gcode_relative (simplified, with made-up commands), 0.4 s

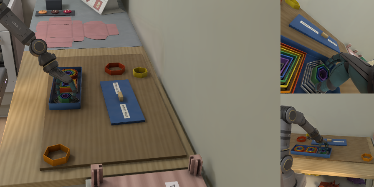R 465 -167 909, 0 -3 -100, 84 -54 2, 60, tips 12 2 104, 18 74 105, 3 74 105. Base. Camera 526 -1476 1661, 16 85 -50, 99 -17 3

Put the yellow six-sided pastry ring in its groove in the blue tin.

G91 G1 X0.4 Y-0.2 Z16.8 A0.0 B0.0 C0.0 S59.5
